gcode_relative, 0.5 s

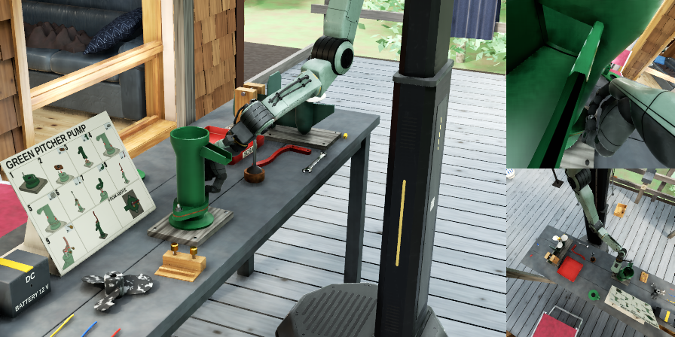R 343 488 852, 6 24 -97, 98 -20 1, 0, tips 22 41 126, 28 68 129, 8 53 79, -13 51 70. Base. Camera -606 2273 1761, 38 -84 -38, -91 -41 1

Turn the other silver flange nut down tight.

G91 G1 X0.0 Y0.3 Z11.8 A0.5 B0.0 C0.1 S1.2
M100 (thumb) -3.0 -15.7 4.6
M100 (index) -0.6 14.9 6.9
M100 (middle) 0.0 0.0 -0.1
M100 (ring) 0.0 0.0 -0.1
